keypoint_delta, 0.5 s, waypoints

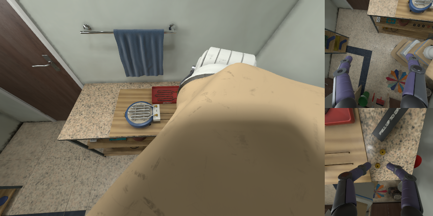R 266 657 474, -1 100 0, 100 1 -7, 36, tips 0 -27 146, 0 26 147. L -361 196 -197, -25 90 35, 95 15 29, 126, tips 0 75 146, 0 -74 147. Base. Head -63 55. Camera 787, 1 82 57, 100 -1 0

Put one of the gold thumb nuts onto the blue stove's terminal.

R514566503499500504507499494t500500500i500500500 L500500500 B500500500 E501500
